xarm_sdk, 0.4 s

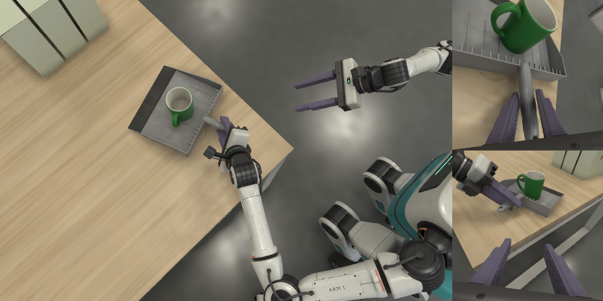R 528 76 120, 56 58 -59, 72 -70 0, 59. L 639 276 39, 67 -34 -66, 31 -69 66, 30. Camera 366 522 1148, 18 -17 -97, -70 -72 0
right.set_servo_cartesian([528.1, 75.8, 120.1, -180.0, -53.7, 45.9])
right.set_gripper_position(395)
left.set_servo_cartesian([639.4, 275.8, 39.1, 135.1, -20.7, 43.4])
left.set_gripper_position(201)

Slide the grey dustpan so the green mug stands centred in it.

right.set_servo_cartesian([528.3, 76.0, 119.9, -180.0, -53.7, 45.9])
left.set_servo_cartesian([642.4, 306.4, 38.2, 135.1, -21.1, 26.4])
left.set_gripper_position(136)
